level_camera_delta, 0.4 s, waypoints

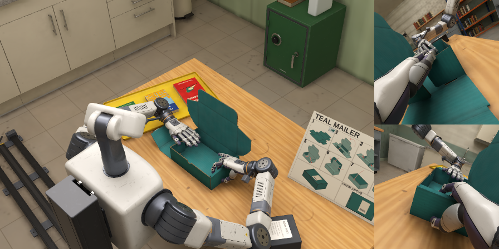R 42 1467 1258, -53 84 5, -61 -42 67, 22, tips 10 30 124, 23 80 122, 2 54 120, -18 79 118, -37 123 85. L -115 1489 1450, 27 83 -48, -57 54 62, 30, tips 53 -104 75, 27 -145 95, 4 -154 102, -17 -145 97, -41 -122 86. Base. Camera 1500, -4 68 73, 100 6 0

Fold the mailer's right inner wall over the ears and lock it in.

R500501498499500501497t499502499i500499500m501496497r500500500l500498502 L496510496497500506501t500500500i500499499m500500500l500500500 B500500500
